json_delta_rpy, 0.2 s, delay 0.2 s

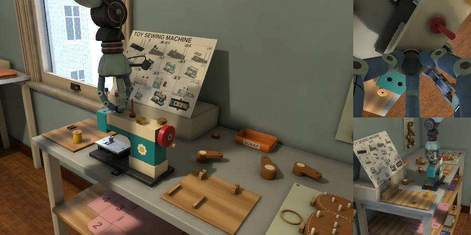R 425 -142 169, -1 -11 -99, -100 -5 1, 20, tips 0 -19 146, 16 8 145, -14 9 145. Base. Camera -86 -706 435, 76 53 -37, 59 -81 5

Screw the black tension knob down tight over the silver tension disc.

{"arm": {"position": {"x": 0.2, "y": -0.3, "z": 3.1}, "rotation": {"roll": 0.9, "pitch": 2.5, "yaw": 23.0}, "grip": 0.21, "thumb": {"thumb_x": 0.0, "thumb_y": -1.8, "thumb_z": 0.3}, "index": {"index_x": 1.8, "index_y": 1.7, "index_z": 0.3}, "middle": {"middle_x": -1.8, "middle_y": 1.4, "middle_z": 0.4}}, "base": {"forward": -0.1, "left": 0.3, "turn_left": 0.0}}
